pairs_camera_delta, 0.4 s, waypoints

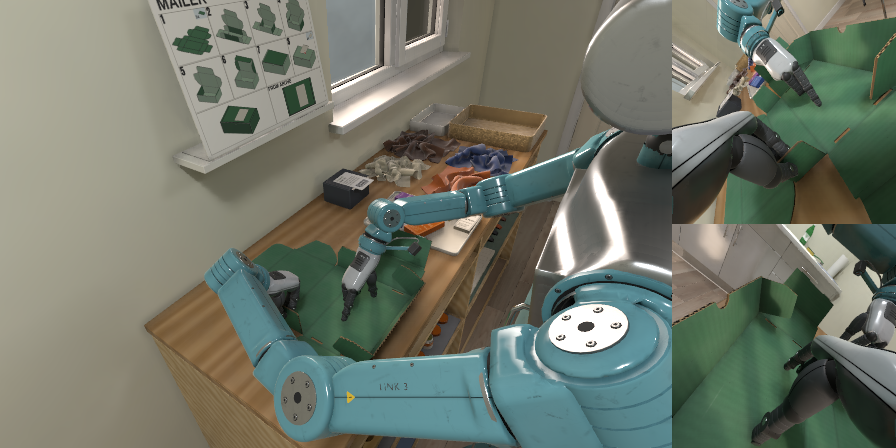R 54 190 890, 4 82 57, -72 42 -55, 61, tips 14 -6 125, 14 95 127, 6 45 63. L -110 193 837, -2 79 62, -59 49 -64, 0, tips 15 -39 124, 21 -52 125, 4 -52 125. Base. Camera 686, -6 -81 -58

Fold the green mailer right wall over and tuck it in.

R: position x=+5 y=+14 z=+11 rotation rx=+0.1 ry=+0.3 rz=-1.1 grip=-16 thumb thumb_x=+1 thumb_y=+8 thumb_z=+2 index index_x=+1 index_y=-3 index_z=+1 middle middle_x=+0 middle_y=+0 middle_z=+0 | L: position x=+3 y=-2 z=-4 rotation rx=-0.1 ry=+0.0 rz=-0.1 thumb thumb_x=+1 thumb_y=-15 thumb_z=-6 index index_x=-1 index_y=+10 index_z=-4 middle middle_x=+0 middle_y=+5 middle_z=-2 | base forward=+0 left=+0 turn_left=+0.0
